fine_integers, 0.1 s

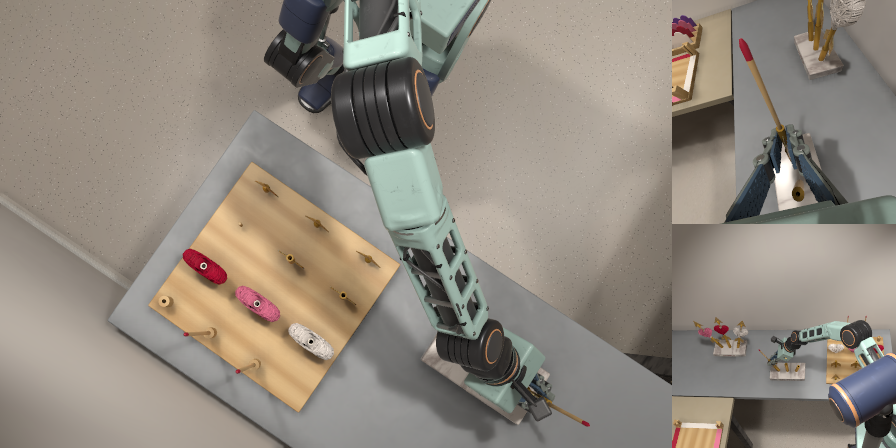R 432 585 882, -2 60 -80, 100 2 0, 10. Base. Camera 516 261 2158, -10 -6 -99, -57 82 0
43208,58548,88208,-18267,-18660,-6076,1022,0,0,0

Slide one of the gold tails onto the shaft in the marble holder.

43182,58213,87209,-18172,-18728,-6065,0,-3,3,3
